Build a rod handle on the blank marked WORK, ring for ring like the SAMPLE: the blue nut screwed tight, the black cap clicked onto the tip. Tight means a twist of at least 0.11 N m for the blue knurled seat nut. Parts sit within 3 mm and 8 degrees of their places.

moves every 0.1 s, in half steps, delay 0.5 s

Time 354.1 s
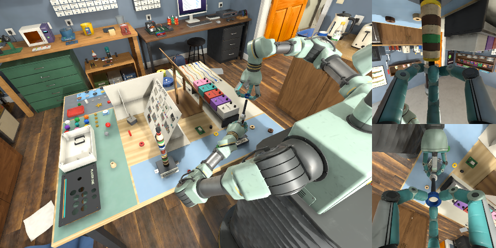C544 R570633432500600500450500586025t500478632i518509632m482509631e639583444 L569674432548518586420549535027t500517638i520484651m519510620e495667328

R502550498
R502536500
R502522502
R500510500
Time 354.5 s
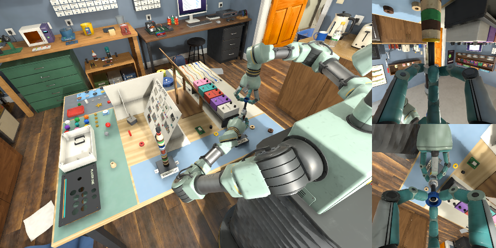C544 R570639432500600500450500586025t500478632i518509632m482509631e639588445 L569666432548518586420549535027t500516638i520484651m519510620e493664331

R502504496
R502502494e498512500
R503500492e498512500
R506500494e498512500
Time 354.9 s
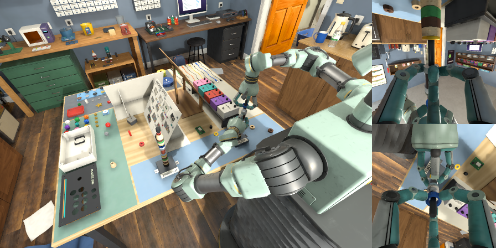C544 R570648432500600500450500586025t500478632i518509632m482509631e639594445 L569666432548518586420549535027t500516638i520484651m519510620e492663331

R508500496
R510500499
R508500502i494497497m505497498
R504500504 L510494495
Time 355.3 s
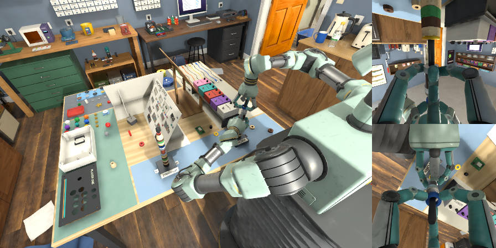C544 R569650432500600500450500586025t500478632i518509632m482509631e639596445 L569666432548518586420549535027t500516638i520484651m519510620e492664332

R502500504
R500500502
R500500500
R500500498
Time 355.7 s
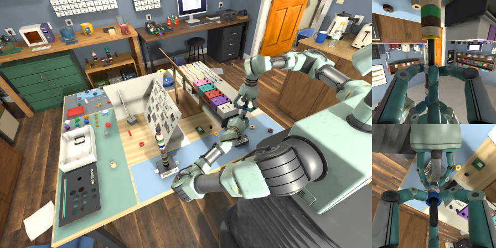C544 R570650432500600500450500586025t500478632i518509632m482509631e639597445 L569666432548518586420549535027t500516638i520484651m519510620e492663331

R500502496
R502502496
R504504496
R506504498
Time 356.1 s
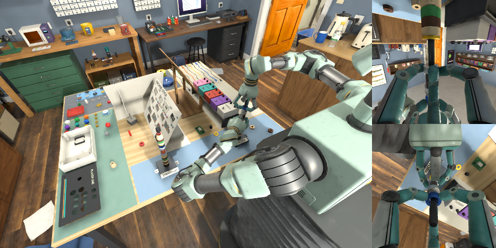C544 R570651433500600500450500586026t500478632i518509632m482510632e639597445 L569666432548518586420549535027t500516638i520484651m519510620e492663331

R506506498
R504508500
R504508498
hold
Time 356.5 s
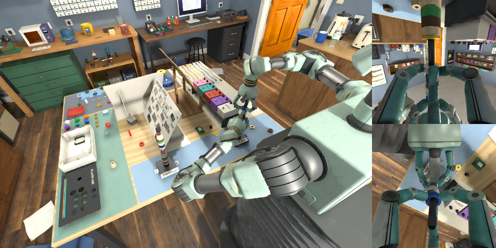C544 R569651432500600500450500586025t500478632i518509632m482509632e639598445 L569666432548518586420549534027t500517638i520484651m519510620e492663331

hold
hold
Re500498500
Re500478500
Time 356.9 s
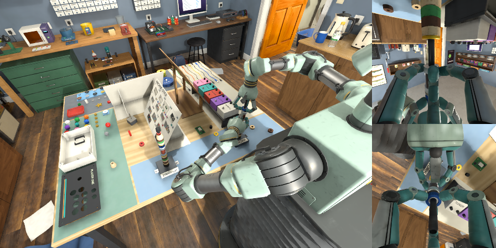C544 R570653432500600500450500586025t500478632i518509632m482509632e639599445 L569666432548518586420549535027t500516638i520484651m519510620e492663331

Re498454498
Re498440496
Re498438494
Re491436491
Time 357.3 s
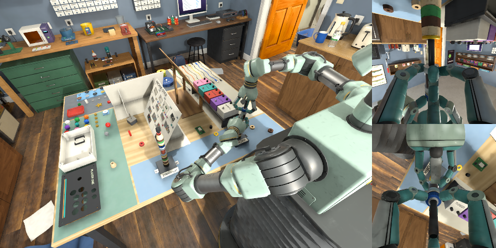C544 R570654432500600500450500586025t500478632i518509632m482509632e639599445 L569666432548518586420549535027t500516638i520484651m519510620e492663331

hold
hold
hold
hold
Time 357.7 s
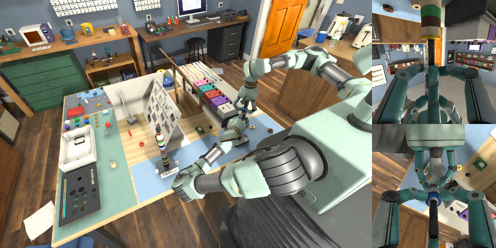C544 R570654432500600500450500586025t500478632i518509632m482509632e639593445 L569666432548518586420549535027t500516638i520484651m519510620e493663331

R504498500498518500500t500504498m506497496
R504498500498542500500t500506497i491494495m510495494
R504498500500572500500t500508496i489493493m512493492
R504498498500596500500i488493492
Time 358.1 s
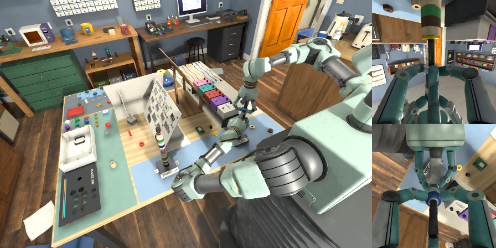C544 R570654432500600500450500586025t500478632i518509632m482509632e639584444 L569666432548518586420549535027t500516638i520484651m519510620e492663332

R504498498500610500500
R504498500500612500500t500509496
R504498500500598500500
R504498500500576500500
R504498500500546500500
